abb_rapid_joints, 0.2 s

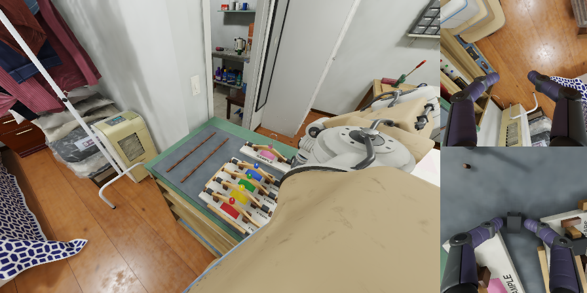R joints 84 108 -128 96 -45 -2 -1, 87 -618 31, 0 0 -100, 21 98 0, 31, tips 0 -24 146, 0 23 147. L joints 111 33 -110 108 -77 14 50, 374 248 228, -1 0 -100, 39 92 0, 41, tips 0 29 146, 0 -29 146. Torso joints 634. Base. Head -48 43. Camera 69 -64 649, 49 -55 -68, -75 -67 0
T_ROB_R: MoveAbsJ [83.5,107.8,-128.3,96.1,-45.1,-2.2,-1.3], vmax, fine, tool0;
T_ROB_R: g_MoveTo 30.9;
T_ROB_R: Set_thumb [0.0,-24.1,145.9];
T_ROB_R: Set_index [0.0,23.4,146.6];
T_ROB_L: MoveAbsJ [110.6,33.5,-109.6,108.2,-77.3,13.7,50.1], vmax, fine, tool0;
T_ROB_L: g_MoveTo 41.3;
T_ROB_L: Set_thumb [0.0,29.0,145.8];
T_ROB_L: Set_index [0.0,-28.8,146.3];
Set_torso [634.4];
Set_base [0.0,0.0,0.0];
Set_head [-48.2,42.9];

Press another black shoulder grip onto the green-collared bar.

T_ROB_R: MoveAbsJ [83.6,107.5,-128.7,95.8,-44.8,-2.1,-1.2], vmax, fine, tool0;
T_ROB_R: g_MoveTo 20.9;
T_ROB_R: Set_thumb [0.0,-19.6,145.9];
T_ROB_R: Set_index [0.0,17.9,146.1];
T_ROB_L: Set_index [0.0,-29.4,146.2];
